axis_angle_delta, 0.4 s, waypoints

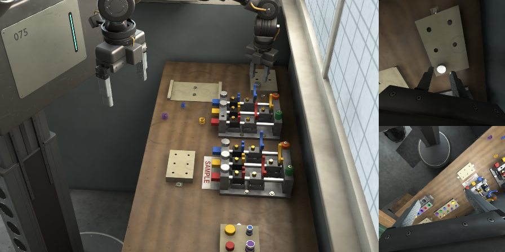R 312 43 406, 0 0 -100, 0 100 0, 110. L 345 740 65, -1 0 -100, 100 -4 -1, 41. Base. Camera 875 -576 964, -42 65 -63, 84 54 0

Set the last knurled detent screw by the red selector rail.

right position: -0.1 0.0 0.0
left position: -0.1 -0.1 -0.9; rotation: 0.31 -0.93 0.21 0.4; gripper: 3.7
base: 0.0 0.0 0.0
